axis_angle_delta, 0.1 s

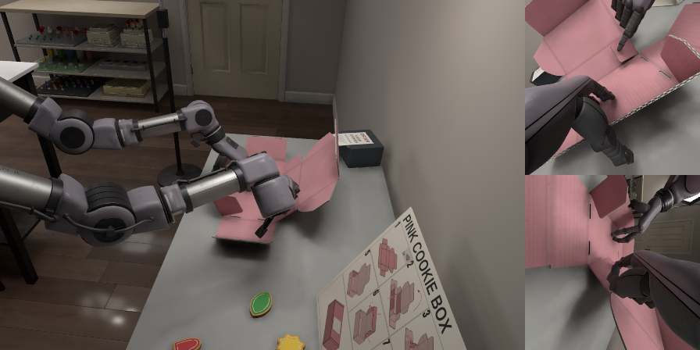R 748 -156 858, 71 3 -70, -4 100 0, 0, tips 32 78 95, 26 111 122, 5 40 64, -11 38 59, -27 36 54. L 666 66 820, -10 -5 -99, -83 56 5, 96, tips 16 12 121, 25 -97 127, 5 -107 124, -16 -106 122, -40 -102 103. Base. Camera 304 -843 1506, 37 74 -56, 90 -44 2

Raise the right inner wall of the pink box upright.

right position: -1.2 -0.4 0.2; rotation: -0.46 0.76 -0.46 0.1; thumb: 0.0 0.0 0.0; index: 0.0 0.0 -0.1; middle: 0.0 0.0 0.0; ring: 0.0 0.0 0.0; little: 0.0 0.0 0.0
left position: -0.5 0.2 -0.7; rotation: 0.37 0.93 0.04 1.9; gripper: 9.6; thumb: 0.0 0.0 0.0; index: 0.0 -0.3 -0.1; middle: 0.0 0.3 0.2; ring: 0.0 0.0 0.0; little: 0.0 -0.1 0.0
base: 0.0 0.0 0.0
